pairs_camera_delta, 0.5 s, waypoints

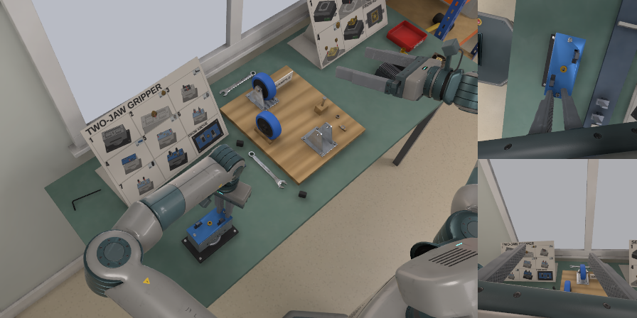R 270 -222 974, -76 -35 54, 65 -46 61, 128. L -41 146 1201, -4 53 85, -88 -42 22, 16. Base. Camera 1212, 4 -53 -85

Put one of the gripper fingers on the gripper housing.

R: position x=+0 y=+0 z=+0 | L: position x=+0 y=-23 z=-15 rotation rx=-2.3 ry=-10.7 rz=-15.4 grip=+17 | base forward=+0 left=+0 turn_left=+0.0
